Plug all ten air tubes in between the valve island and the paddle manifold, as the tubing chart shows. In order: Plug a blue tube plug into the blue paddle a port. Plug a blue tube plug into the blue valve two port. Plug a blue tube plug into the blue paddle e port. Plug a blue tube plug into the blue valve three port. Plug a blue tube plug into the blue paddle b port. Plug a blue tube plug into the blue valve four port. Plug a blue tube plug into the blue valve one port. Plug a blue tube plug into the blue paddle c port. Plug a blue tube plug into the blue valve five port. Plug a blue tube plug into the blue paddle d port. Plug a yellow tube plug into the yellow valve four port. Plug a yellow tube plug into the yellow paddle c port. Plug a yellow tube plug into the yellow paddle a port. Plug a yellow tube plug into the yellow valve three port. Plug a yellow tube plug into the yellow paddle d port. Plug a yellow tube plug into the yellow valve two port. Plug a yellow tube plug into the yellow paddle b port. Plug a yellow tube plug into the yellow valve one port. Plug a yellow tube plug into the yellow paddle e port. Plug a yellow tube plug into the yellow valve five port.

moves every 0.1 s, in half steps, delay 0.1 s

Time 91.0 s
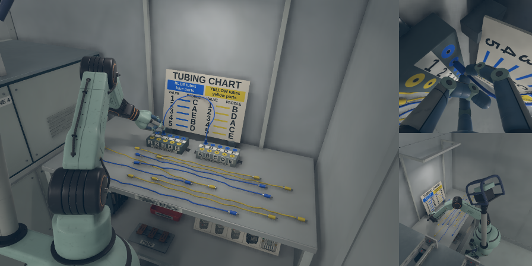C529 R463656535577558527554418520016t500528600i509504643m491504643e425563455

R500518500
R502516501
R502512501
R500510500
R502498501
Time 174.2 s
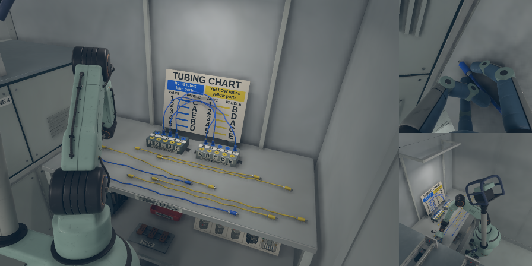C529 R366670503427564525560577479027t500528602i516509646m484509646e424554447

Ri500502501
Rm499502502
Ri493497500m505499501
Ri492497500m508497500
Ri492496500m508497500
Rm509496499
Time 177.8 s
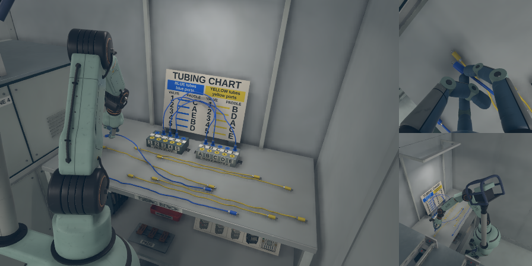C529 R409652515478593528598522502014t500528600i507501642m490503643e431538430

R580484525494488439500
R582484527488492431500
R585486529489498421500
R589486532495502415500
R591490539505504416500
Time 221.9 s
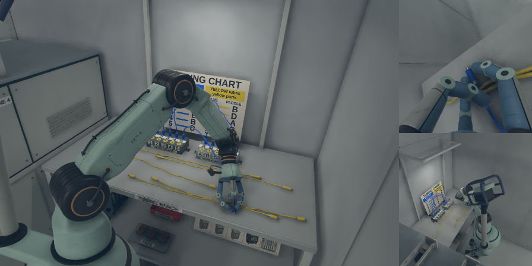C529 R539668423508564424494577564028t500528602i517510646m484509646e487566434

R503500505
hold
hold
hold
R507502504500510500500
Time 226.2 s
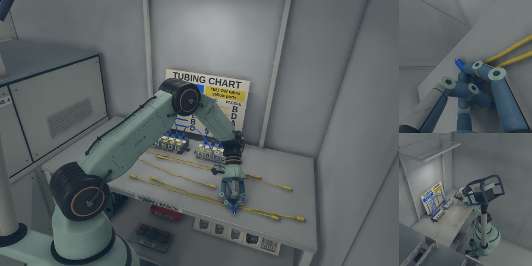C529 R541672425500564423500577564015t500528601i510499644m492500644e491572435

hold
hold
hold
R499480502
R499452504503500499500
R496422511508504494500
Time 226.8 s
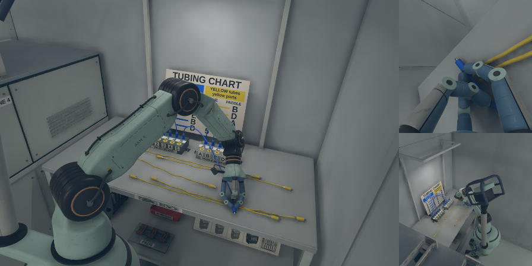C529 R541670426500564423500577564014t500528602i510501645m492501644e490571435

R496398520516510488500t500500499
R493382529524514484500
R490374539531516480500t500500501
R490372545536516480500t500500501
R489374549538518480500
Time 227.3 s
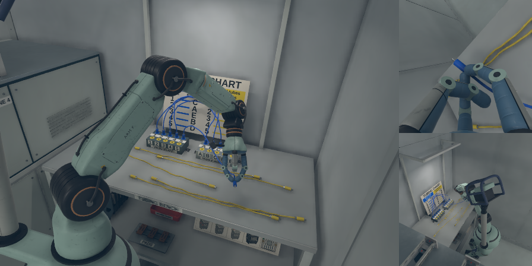C529 R539639434503579439517559579013t500528602i508502644m493502644e475547423

R490376553539518481500t500500498
R489382557541516483500
R489384564543516484500
R489386568544514486500
R490392572543512488500
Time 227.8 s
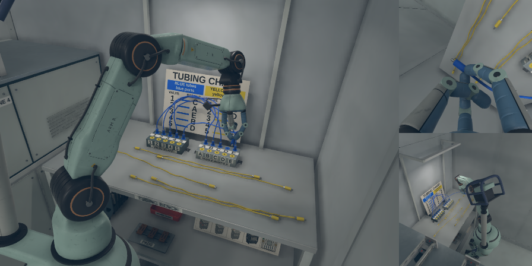C529 R536609449510595470536525590013t500528601i508502644m493502644e464536414

R490396579543510490500
R490404585542504494500
R490410593540502493500
R492420600537500495500
R492426606537496497500
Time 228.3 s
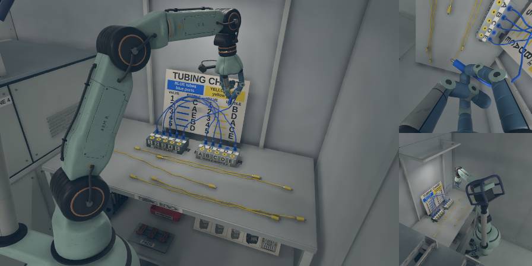C529 R533581473517598507544486589013t500528601i508502644m493502644e459533411

R496438616535492496500
R499460617530490497500
R504502610523490499500
R513546594515492498500
R519592552
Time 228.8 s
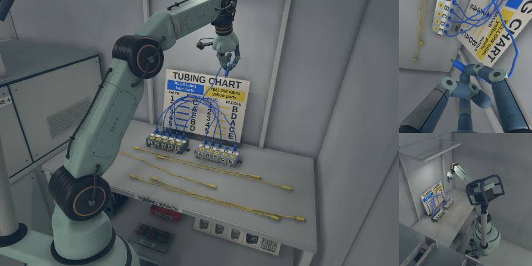C529 R532569506518591536537460584013t500528601i508502644m493503644e467543424

R524624512
R521634488
R520638481
R518638483
R517638486503498499500
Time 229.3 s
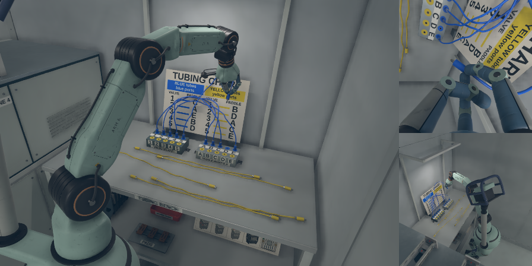C529 R537598509518591539536457583013t500528601i508502644m493503644e466541422

R511624491516498495500
R506610495530498490500
R502584494533500487500
R502558494531502489500
R503540497526500491500
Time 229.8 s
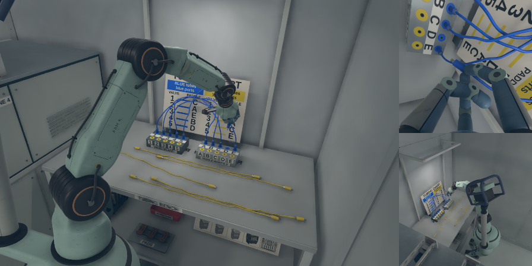C529 R540629507522581554533441574013t500528601i508502644m493503644e468541421

R503536499521500492500
R502534501519500491500
R500536500519500493500
R501542503521500494500
R504548508521500492500
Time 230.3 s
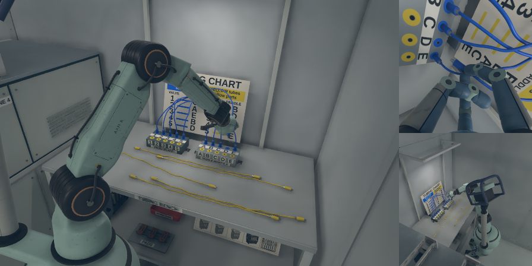C529 R541640507528566569528425560013t500528601i508502644m493503644e470543422

R508548509513500493500
R505540510505500497500
R502522507503500499500
hold
hold
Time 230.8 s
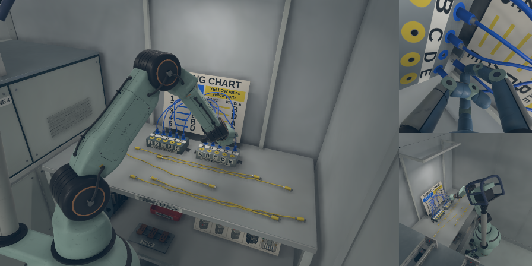C529 R542650509531558576525418552013t500528601i508502644m493503644e476550426

hold
R497506495
R497514491
R498514493
R499512497
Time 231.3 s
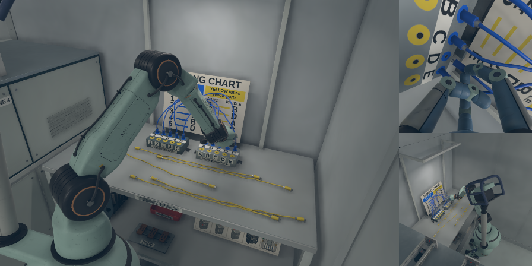C529 R541652508531557576525418552013t500528601i508502644m493503644e477550426

R500510500
R500510500
R499506497
R495504494
R494502492501500498500
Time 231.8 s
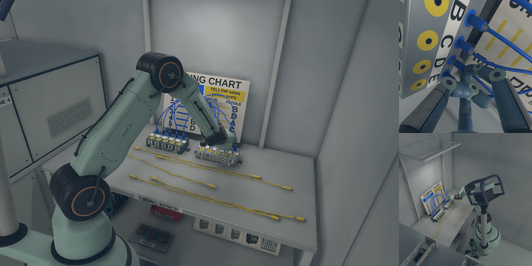C529 R541654508531557576525418552013t500528601i508503644m493503644e478551427

R496500492
R497500495
hold
hold
hold
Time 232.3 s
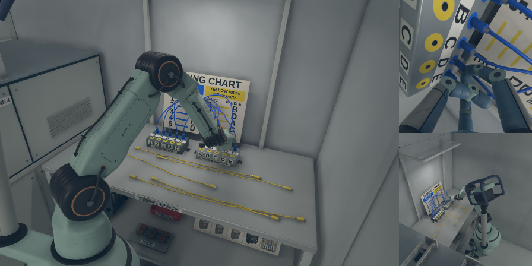C529 R540654506532557576524418551014t500528601i508504645m493504644e477551427

hold
R503502499
R503504499
R501510498
R499514497
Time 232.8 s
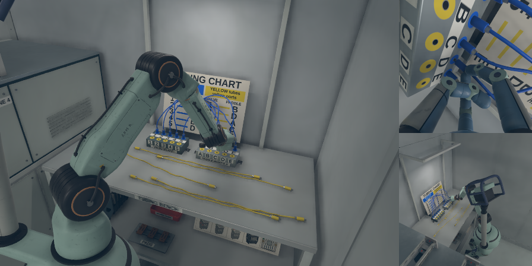C529 R541655506532557576524418551014t500528601i508504645m493504645e478551427

R499520497
R501524498
R501522498
R498520499
hold
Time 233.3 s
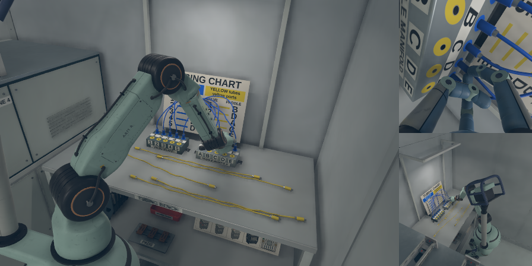C529 R541657506532556576524417551018t500528601i508508645m493508645e479553428

R499510502
R501498503t500499499
R501486504
R501486503
R500492500498500499500i481498489m519497488
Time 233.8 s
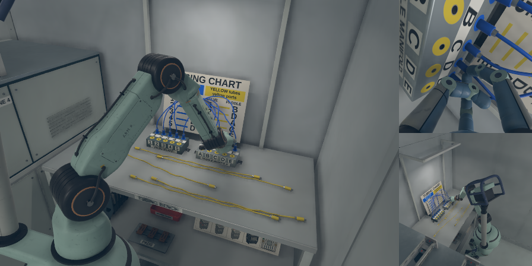C529 R541656506532557576524418551014t500528600i508505645m493505645e478552427

Rt500501501m519499489
hold
R500496500
Rt500500502i497502498m503502498
Ri507504499m492504499
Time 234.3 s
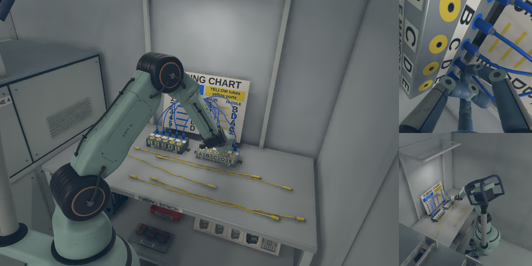C529 R541656506532558575524418552013t500528601i508503645m493503644e478551427

Rt500500499
Ri508504500m492504500
Ri504503502m496502502
Ri501501503m499501503
Ri499500502
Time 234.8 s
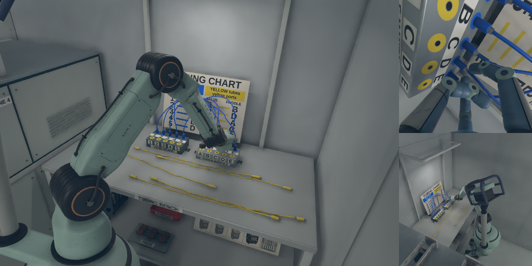C529 R541655506532557576524418552025t500528600i515508644m486508644e478551427

Rt500500501m501500502
Ri498500501
Rt500500502
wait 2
R497498495
R495494488
R489492474
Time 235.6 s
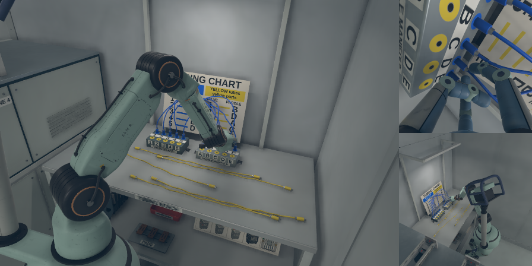C529 R540655505532557575524418552024t500528602i513508647m486508647e477550426

R485492462
R478492449
R475492438
R473492433
R470490436501500503500
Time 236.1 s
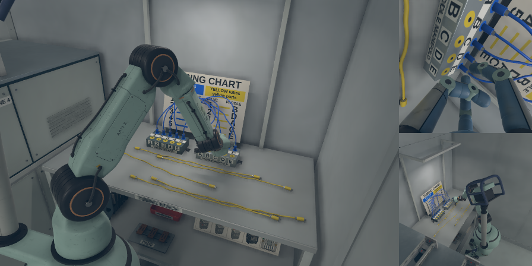C529 R535653492532557576524418552024t500528602i513508647m486508647e474545421

R454474452502500507500
R437460472504502514500
R413470496508504530500
R395492516509506547500
R387506526508508561500
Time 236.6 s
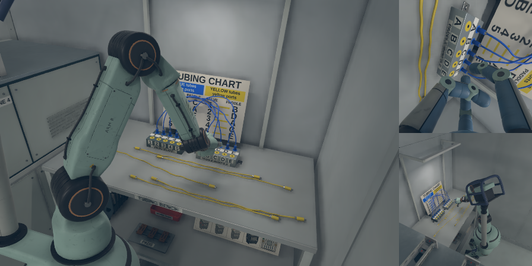C529 R517646483525558577539421547024t500528602i513508647m486508647e464536413

R386510530507510571500
R391510529504514575500
R395512528498514575500
R397510529491514575500
R399510529487516576500
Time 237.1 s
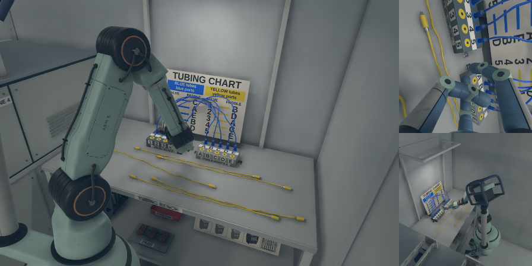C529 R486649491494563578585463537024t500528602i513508647m486508647e458534414

R404510527482516572500
R404512527476514572500
R403510529470514568500
R403510529465514565500
R401510530463512560500
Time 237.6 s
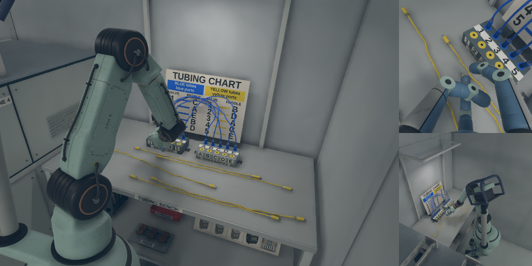C529 R459651498463565567593531522024t500528602i513508647m486508647e455536420

R396512531458510556500
R391512533453508550500
R391512533453506542500
R392512531456502533500
R397514529461500526500
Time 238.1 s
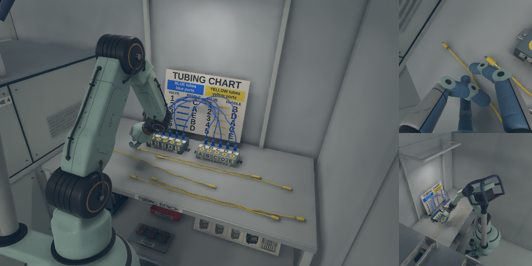C529 R428654505437565543569572492024t500528602i513508647m486508647e451541431

R412518527471498518500
R428522524479496512500
R449526516488496505500
R470526510497498501500
R486516504
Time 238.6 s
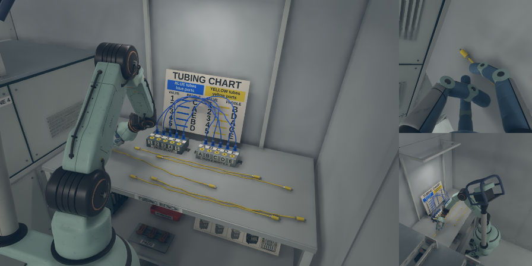C529 R408660510429565527561576477024t500528602i513508647m486508647e445549442

hold
hold
hold
Ri503501500m497501500
hold
hold
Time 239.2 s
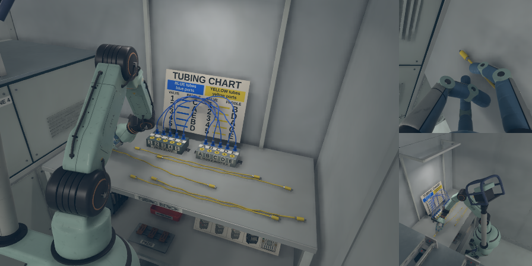C529 R407662510428564527560576478025t500528602i514508647m485508647e444551444

Ri502501500m499501500
hold
hold
hold
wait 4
R486504506
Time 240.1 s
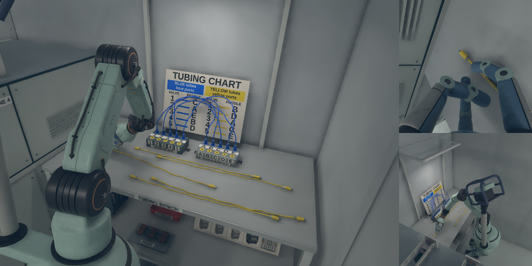C529 R407662510428564527560576478028t500528602i517510647m484509647e444551443

R469508513499498502500
R462514515497496501500
R462518515
R473524513
R483528507
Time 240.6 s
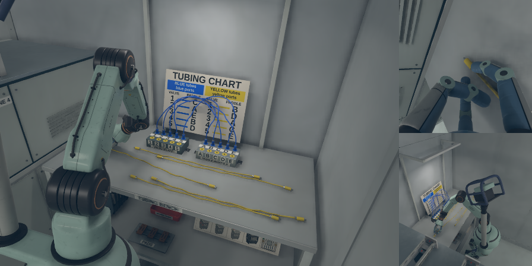C529 R399665514428564525561577478028t500528602i517510647m484510647e441554447

R492524504
R496518501
R498510499
R500504500
hold
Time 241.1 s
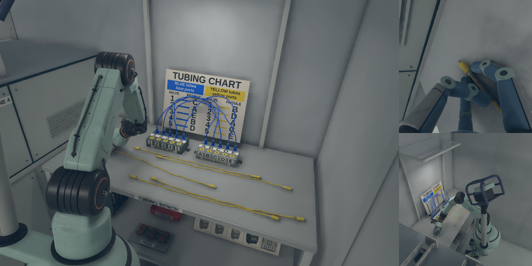C529 R397670514428564525560577478028t500528602i517509647m484509647e440557450

hold
R500504500i500502499
R500506500m499501499
Ri500503500m499502500
Ri501505501m499504500
Ri501506502m499506501
Ri502507504m499507502
Ri492496501m508497501
